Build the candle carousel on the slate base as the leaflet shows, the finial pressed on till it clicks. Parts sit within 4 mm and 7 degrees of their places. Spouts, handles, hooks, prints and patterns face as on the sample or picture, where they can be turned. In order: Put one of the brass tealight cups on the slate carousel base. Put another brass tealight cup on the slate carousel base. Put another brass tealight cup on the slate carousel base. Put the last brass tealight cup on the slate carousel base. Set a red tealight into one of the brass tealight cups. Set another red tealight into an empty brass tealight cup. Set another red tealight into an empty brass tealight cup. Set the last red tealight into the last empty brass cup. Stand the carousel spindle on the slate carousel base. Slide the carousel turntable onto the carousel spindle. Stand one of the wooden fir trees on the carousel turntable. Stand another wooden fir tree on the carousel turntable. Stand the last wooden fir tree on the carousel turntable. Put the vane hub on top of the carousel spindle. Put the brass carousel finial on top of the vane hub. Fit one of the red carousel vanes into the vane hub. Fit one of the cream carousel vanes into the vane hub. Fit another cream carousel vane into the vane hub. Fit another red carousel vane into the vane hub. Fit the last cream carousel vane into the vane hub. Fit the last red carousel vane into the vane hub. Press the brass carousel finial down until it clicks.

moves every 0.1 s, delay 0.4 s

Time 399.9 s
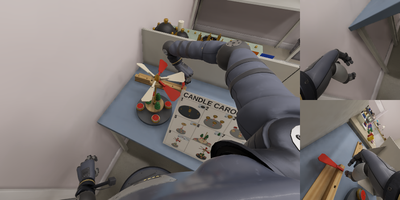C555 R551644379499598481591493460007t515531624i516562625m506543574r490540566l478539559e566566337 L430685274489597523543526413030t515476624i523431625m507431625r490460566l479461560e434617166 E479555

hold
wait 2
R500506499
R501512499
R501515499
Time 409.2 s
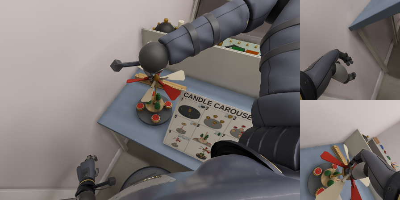C555 R502597345509599510491490599000t515539624i516555625m507545563r490543556l478542551e575527332 L430685274489597523543526413030t515476624i523431625m507431625r490460566l479461560e434616167 E479555

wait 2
R500502500
R500503500
R499504500
R499506501500499499500
R499508501500499498500
R500509501
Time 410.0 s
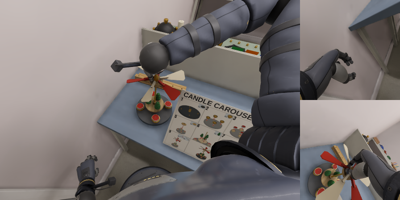C555 R502597345509599510491490599000t515539624i516555625m507545563r490543556l478542551e575527332 L430685274489597523543526413030t515476624i523431625m507431625r490460566l479461560e434616167 E479555

R500509501
R501509501
hold
hold
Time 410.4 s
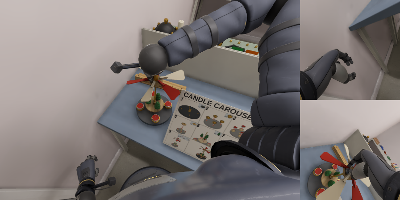C555 R501598345510599511490490599000t515539623i516555625m507545563r490543556l478542551e574527333 L430685274489597523543526413030t515476624i523431625m507431625r490460566l479461560e434616167 E479555

hold
hold
hold
hold
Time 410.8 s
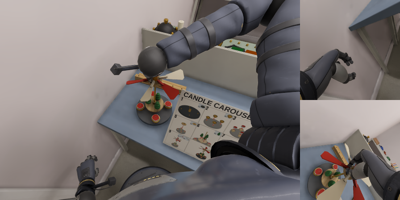C555 R501599345510599511490490599000t515540623i516556625m507545563r490543556l478542551e573528333 L430685274489597523543526413030t515476624i523431625m507431625r490460566l479461560e434616167 E479555

Rt502512496i503486495
Rt500501500i500499500
Rt500498500i500501500
Rt500497500i499501499
hold
R502507501t500496501
R502503501t500495502
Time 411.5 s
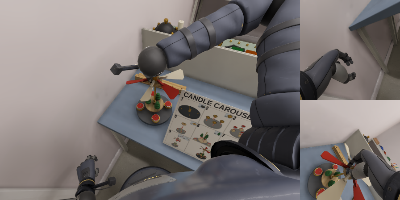C555 R501599345510599511490490599000t515540623i516559626m507545563r490543556l478542551e573528333 L430685274489597523543526413030t515476624i523431625m507431625r490460566l479461560e434617167 E479555

R502495501
R502488501t500494502
R501484501t500498501e502488495
R500486499t500499500m500500502r500499502l500499501e502489496
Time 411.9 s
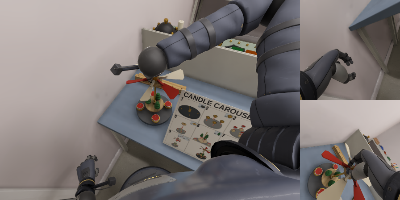C555 R501599345510599511490490599000t515540622i516560625m507545563r490543556l478542551e573528333 L430684274489597523543526413030t515476624i523431625m507431625r490460566l479461560e434617167 E479555

R499493499t500499500i500501500m500499507r500500504l501498505
Rm500500505r500499504l501499504
Ri500501501m500500503r500497504l501498504
Rm500498504r500497504l501498503
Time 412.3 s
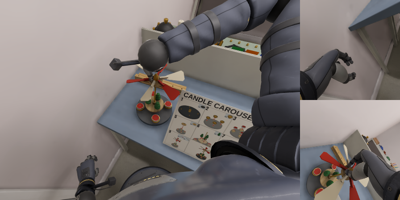C555 R501594345510599511490490599002t515535624i516559625m507545563r490543556l478542551e575526332 L430684274489597523543526413030t515476624i523431625m507431625r490460566l479461560e434616166 E479555

Rm499499505r500498504l501499503
Rm499500505r500500502
R500500499m500500502r500500502l500500501
Rm500500501l500500501
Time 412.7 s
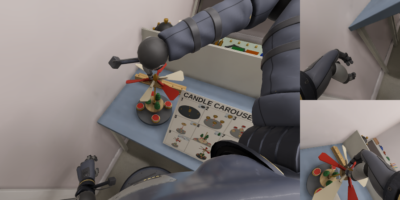C555 R501594345511599510490491599003t515534624i516561626m507544569r490540561l479539556e575524331 L430685274489597523543526413030t515476624i523431625m507431625r490460566l479461560e434616166 E479555

Rr500500502
Rr500501501l500501501
hold
hold
hold
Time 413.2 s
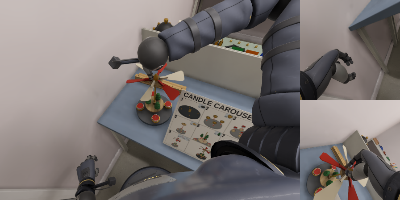C555 R501593345511599511490490599003t515534624i516560626m506543574r490540565l479538559e575525331 L430685274489597523543526413030t515476624i523431625m507431625r490460566l479461560e434616166 E479555

hold
hold
L505491504500501500500t500495500i500505500m500505500
L511482509501503500500
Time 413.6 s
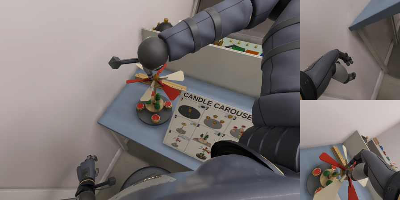C555 R501593345511599511490490599003t515534624i516560626m506543574r490540566l479539560e575525331 L430685274489597523543526413030t515476624i523431625m507431625r490460566l479461560e434616167 E479555

L519476517502508501500t500495500i500505500m500505500
L526474524503512502500t500496500i500505500m500505500
L531474529504514502500t500496500i500505500m500505500
L533474531504515501500t500496500i500506500m500505500e485511524
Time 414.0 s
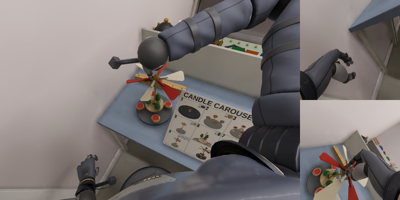C555 R501593345511599511490490599003t515534624i516560626m506543574r490540566l479539560e575525331 L433681276489597524541526413023t515473624i523435626m507435625r490460566l479461560e434617167 E479555

L534475531504515500500t500496500m500504500e484512529
L534477532504515500500t500496500m500503500e487513532
L534478532504514500500t500499500m500501500e490514534
L535477532505514500500t501493498i500505498m500504498r500500499l500500499e491513537
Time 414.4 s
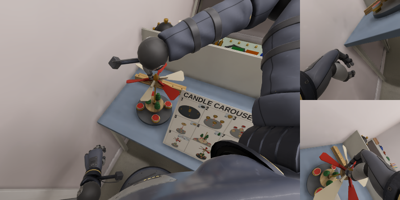C555 R501593345511599511490490599003t515534624i516560626m506543574r490540566l479539560e575525331 L443671286491595530525531408013t515468624i523440626m506440625r490460566l479461560e431619172 E479555

L535477532505515500500t500498500i500501500m500501500r500499500l501500500
L535478532504515500500t500495499i500502499m500503499r500500499
L534479533504515499500t501489496i499505498m499505498r500500497l500499498
L534479533504515499500t500502501i500498501m500498501r500500501l500500501
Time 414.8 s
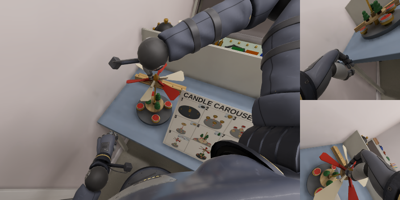C555 R501594345511599511490490599003t515534624i516560626m506543574r490540566l479539560e575525331 L460660302499593537503537407004t515463624i523445625m507444625r490460566l479461559e424626189 E479555

L534479533504515498500r500500501l500500501
L534480532504514498500
L533481532504514498500i500499500m500499500
L532484530504513498500
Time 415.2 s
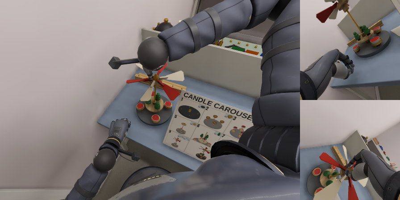C555 R501594345511599511490490599003t515534624i516560626m506543574r490540566l479539560e575525331 L476650316508590542482543411000t515458623i523447624m506447624r490460564l479461558e422630209 E479555

L525491524503509499500
L517498517502506499500
L510505511
L505509508500501499500
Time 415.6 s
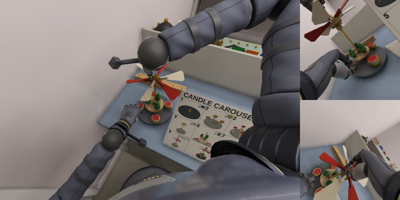C555 R501594345511599511490490599003t515534624i516560626m506543574r490540566l479539560e575525331 L490643330518588545466548419004t515463625i523444626m506444625r490460566l479461560e422629229 E479555

L501508505500502499500
L499503504500503500500
L498501504500504500500
L499500504500505500500
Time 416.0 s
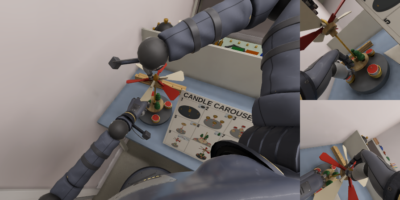C555 R501594345511599511490490599003t515534624i516560626m506543574r490540566l479539560e575525331 L496643335521587545462550422004t515463625i523444626m506444625r490460566l479461560e423628235 E479555

L498500504500505500500
L498500503500504500500
hold
L500500500500501500500
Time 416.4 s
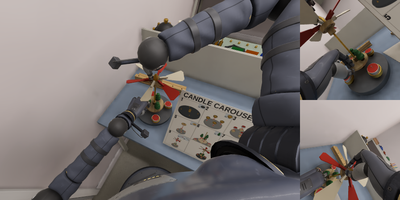C555 R501594345510599511490490599003t515534624i516560626m506543574r490540566l479539560e575525331 L496645337524587544458550424004t515463625i523444626m506444625r490460566l479461560e421627238 E479555

hold
hold
hold
hold
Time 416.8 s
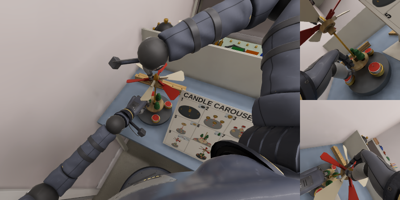C555 R501594345511599511490491599003t515534624i516560626m506543574r490540566l479539560e575525331 L495645338526587543455550426004t515463625i523444626m506444625r490460566l479461560e417624241 E479555

hold
hold
hold
hold
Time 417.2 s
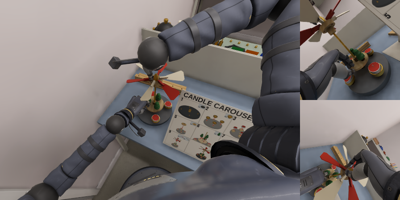C555 R501594345511599511490490599003t515534624i516560626m506543574r490540566l479539560e575525331 L495645338526587543454550426004t515463625i523444626m506444625r490460566l479461560e417624242 E479555

hold
hold
hold
hold
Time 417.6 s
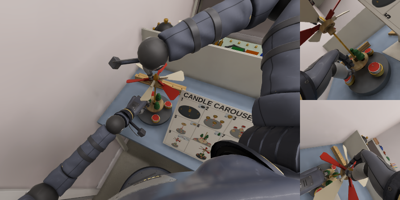C555 R501594345510599511490490599003t515534624i516560626m506543574r490540566l479539560e575525331 L495645338526587543455550426004t515463625i523444626m506444625r490460566l479461560e417624242 E479555

R500499500499496500500t500491501i499508500 L501498496
R501499500499491500500t500488501i499511500 L501496491
R503499500498487501500t500490500 L498494486e493500492
R504499500498484501500 L495493482
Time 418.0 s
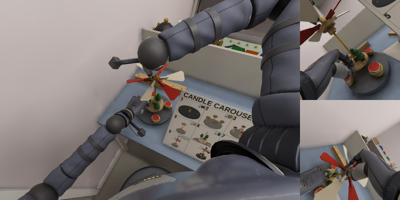C555 R501594345510599511490490599003t515534624i516560626m506543574r490540566l479539560e575525331 L495645338526587543455550426004t515463625i523444626m506444625r490460566l479461560e417624242 E479555

R504499501498482501500 L492495476
R503500501498481501500 L490498471
R503500500497481501500 L490500467
R503500500497482501500 L491500467
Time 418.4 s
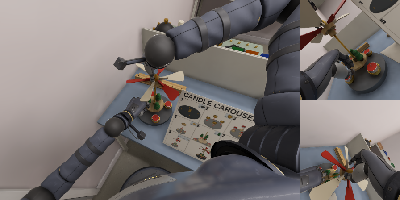C555 R502593345509599510476493597019t515523625i515570626m506543574r490540566l479539560e580526330 L495643334526587543455550426004t515463625i523444626m506444625r490460566l479461560e416625239 E479555

R504500501497482501500e521506488 L492500470
R504500501497482501500e519505488 L493500476
R503499501498481501500e518504488 L496501486
R503500501498481501500
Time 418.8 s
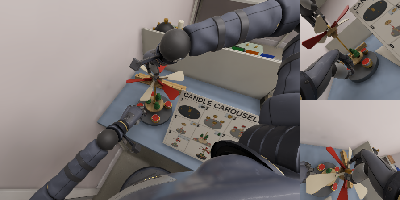C555 R503593345505600508450496587020t515522624i515571626m506543574r490540566l479539560e591529325 L491642321526587543455550426004t515463625i523444626m506444625r490460566l479461560e411625229 E479555

R504500502497482501500
R504500502497482500500
R503500501497482500500 L500500500
R502500500498483501500
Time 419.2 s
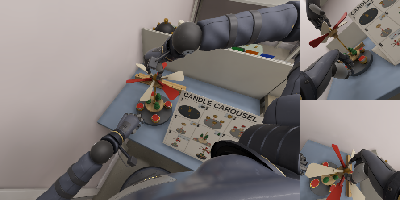C555 R504593345502600505429498570020t515522624i515571626m506543574r490540566l479539560e600532321 L489642313526587543455550426004t515463625i523444626m506444625r490460566l479461560e408624219 E479555

R502500500498486501500
R502500501499490501500
R501500501500494500500
hold
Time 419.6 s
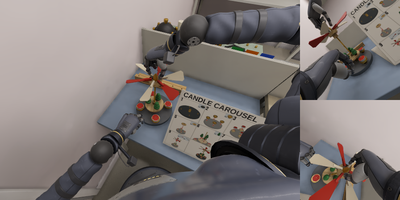C555 R506593346501600501413500549020t515522624i515571626m506543574r490540566l479539560e604534317 L489642312526587543455550426004t515463625i523444626m506444625r490460566l479461560e407624219 E479555

hold
hold
hold
hold
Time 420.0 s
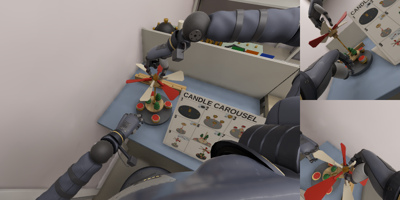C555 R506593346500600500407500537020t515522624i515571626m506543574r490540566l479539560e606536317 L489642312526587543455550426004t515463625i523444626m506444625r490460566l479461560e407624219 E479555

hold
R500505499t500505500i500493499
R501509499
R501508500t500505500i500494500
Rt500504500i500496500
Rt500504500i500496500
Rt500504500i501495500
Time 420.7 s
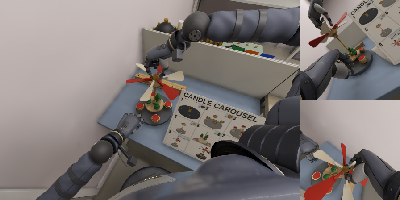C555 R506594346500600500407500537018t515523624i515570626m506543574r490540566l479539560e606536317 L489642313526587543455550426004t515463625i523444626m506444625r490460566l479461560e407624219 E479555

Rt499504500i500497500
Rt500503499i500497499
Rt500505498i500495498m500500497r500500497l500500497
hold
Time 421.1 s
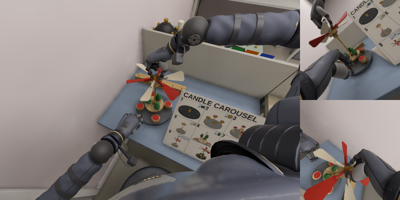C555 R507596346500600500407500538008t515529624i515563626m506543574r490540566l479539560e606537317 L489642312526587543455550426004t515463625i523444626m506444625r490460566l479461560e407624219 E479555

R500499500t501507499i501493499m500500497r500500497
R500498499m500500497r500500497l501501498
R500497499m500500497l501501498
R500497499500499500500
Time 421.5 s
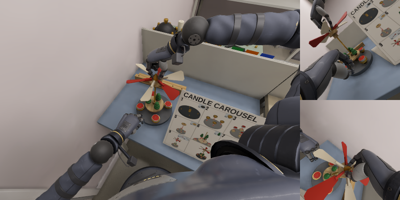C555 R507596346500600500407500538007t515530624i515562625m506543573r490541565l479539559e606537317 L489642312526587543455550426004t515463625i523444626m506444625r490460566l479461560e407624219 E479555

R500498500500494500500m500500497r499501498l500500498
R500499500500490500500
R500500500499487500500
R500500500500487500500e498500502
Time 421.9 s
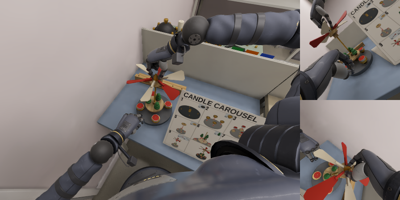C555 R507596346500600500407500538007t515530625i515561626m506543569r490540561l479540555e606537317 L489642312526587543455550426004t515463625i523444626m506444625r490460566l479461560e407624219 E479555

R500500500500492501500
hold
R500499499
hold
